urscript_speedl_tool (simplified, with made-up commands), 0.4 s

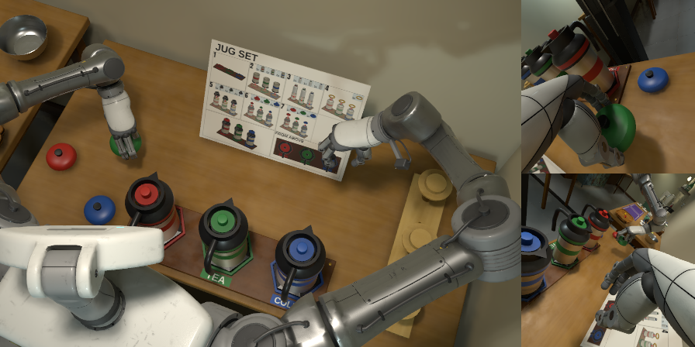R 181 1221 591, 0 100 0, -98 0 18, 35, tips 14 25 134, 26 76 135, 7 76 135, -11 44 71. L -363 1410 744, 0 100 -1, -37 1 93, 74, tips 11 -6 134, 26 -96 136, 6 -96 135, -11 -47 60. Base. Camera 1528, 0 91 42, 100 0 0

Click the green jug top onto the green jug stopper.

right: speedl(in_tool([0.000, 0.000, 0.000, 0.00, 0.00, 0.00]), a=5)
right: rq_move(170)
right: set_thumb([0.000, 0.000, 0.000])
right: set_index([0.000, 0.000, 0.000])
right: set_middle([0.000, 0.000, 0.000])
right: set_ring([0.000, 0.000, 0.000])
left: speedl(in_tool([-0.064, -0.158, -0.216, -0.01, -0.01, -0.10]), a=5)
left: rq_move(110)
left: set_thumb([0.000, 0.000, 0.000])
left: set_index([0.000, 0.000, 0.000])
left: set_middle([0.000, 0.000, 0.000])
left: set_ring([0.000, 0.000, 0.000])
set_base([0.000, 0.000, 0.000])
